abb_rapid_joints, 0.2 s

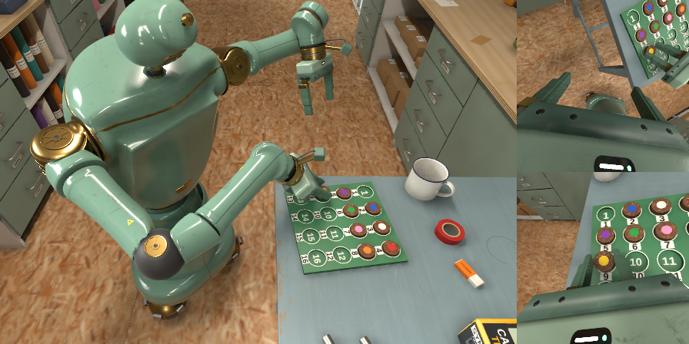R joints 97 5 -83 100 -148 71 21, 531 176 40, 37 62 -69, 86 -52 0, 37. L joints 37 83 22 141 -121 128 14, 392 336 152, 36 -11 -92, 8 -99 15, 110. Torso joints 150. Camera 792 -361 709, -46 51 -73, 74 67 0
T_ROB_R: MoveAbsJ [97.3,4.9,-82.6,99.9,-147.8,71.2,20.6], vmax, fine, tool0;
T_ROB_R: g_MoveTo 36.9;
T_ROB_L: MoveAbsJ [37.2,82.9,22.1,140.9,-121.4,128.5,13.5], vmax, fine, tool0;
T_ROB_L: g_MoveTo 110.0;
Set_torso [150.5];

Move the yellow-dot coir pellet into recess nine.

T_ROB_R: MoveAbsJ [97.1,4.9,-82.7,99.7,-147.9,71.0,20.5], vmax, fine, tool0;
T_ROB_R: g_MoveTo 32.9;
